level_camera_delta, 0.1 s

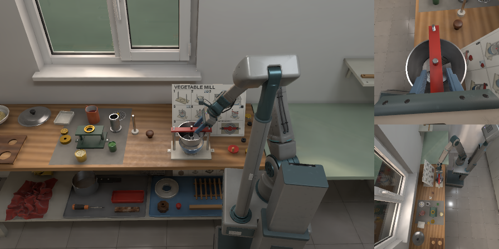R 68 1100 1208, -58 81 -2, -4 0 100, 42. Base. Camera 1272, 1 67 75, 100 -1 0

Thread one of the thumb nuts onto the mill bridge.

R505493499500500500500 B500500500
